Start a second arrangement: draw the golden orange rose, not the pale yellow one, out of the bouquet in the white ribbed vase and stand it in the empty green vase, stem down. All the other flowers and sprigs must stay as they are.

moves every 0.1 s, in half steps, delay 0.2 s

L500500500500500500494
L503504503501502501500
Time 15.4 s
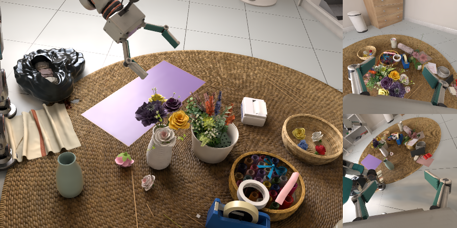C543 R349654343575560529519523405144e232601372 L511639452577550460446518418144e406567529

L505512509502508506482
L512526516506516513500
L517538525510524518484
L522550531513530523500
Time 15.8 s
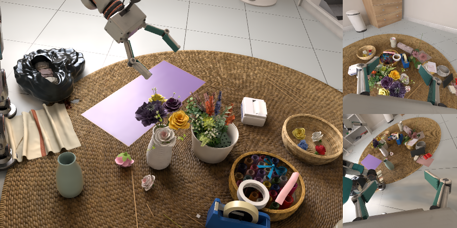C543 R349654343575560529519523405144e232601372 L512640452575552459443518419125e408566530

L525556537515532526483
L527558540515534529500
L527560540515536529484
L527564540515536529500
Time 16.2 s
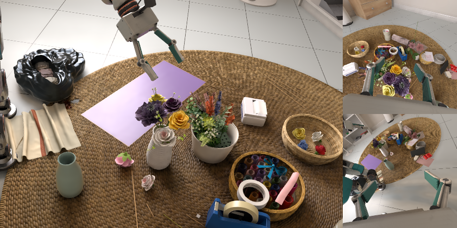C543 R349654343575560529519523405144e232601372 L515648457561563452429515431095e426554533

L529568536515536529493
L531580526517534528500
L533594513514532525500
L534594499513526521500
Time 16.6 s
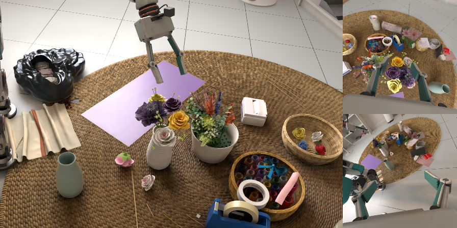C543 R349654343575560529519523405144e232601372 L520659463539575447415507448075e448544529

L530582492509518513500
L523556490507510507500
L512532495
hold
